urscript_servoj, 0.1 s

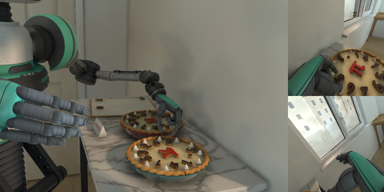R joints -10 43 42 134 -96 61 -124, 420 -284 327, 35 85 -39, 93 -35 7, 96, tips 15 -12 123, 21 106 124, 4 106 125, -13 107 122, -28 104 102. L joints -12 58 10 117 72 -51 31, 448 284 84, 4 -54 -84, -100 -8 1, 17, tips 15 -25 124, 16 -69 126, 6 -43 74, -10 -40 66, -21 -39 60. Torso joints 307. Base. Camera 704 -654 473, -34 90 -27, 93 36 3
servoj([-0.1729, 0.7457, 0.7248, 2.3370, -1.6683, 1.0702, -2.1588]) # right
rq_move(0) # right
set_thumb([0.015, -0.012, 0.123]) # right
set_index([0.021, 0.106, 0.124]) # right
set_middle([0.004, 0.106, 0.125]) # right
set_ring([-0.013, 0.107, 0.122]) # right
set_little([-0.028, 0.104, 0.102]) # right
servoj([-0.2087, 1.0131, 0.1726, 2.0470, 1.2519, -0.8901, 0.5328]) # left
rq_move(211) # left
set_thumb([0.015, -0.025, 0.124]) # left
set_index([0.016, -0.069, 0.126]) # left
set_middle([0.006, -0.043, 0.074]) # left
set_ring([-0.010, -0.040, 0.066]) # left
set_little([-0.021, -0.039, 0.060]) # left
set_torso([0.307])
set_base([0.000, 0.000, 0.0000])

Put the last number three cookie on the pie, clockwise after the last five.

servoj([-0.2147, 1.0110, 0.1892, 2.0504, 1.2702, -0.8939, 0.5289]) # left
rq_move(207) # left
set_thumb([0.015, -0.022, 0.124]) # left
set_index([0.015, -0.072, 0.125]) # left
set_middle([0.006, -0.043, 0.075]) # left
set_ring([-0.010, -0.040, 0.065]) # left
set_little([-0.021, -0.039, 0.059]) # left
set_base([0.000, 0.000, 0.0001])
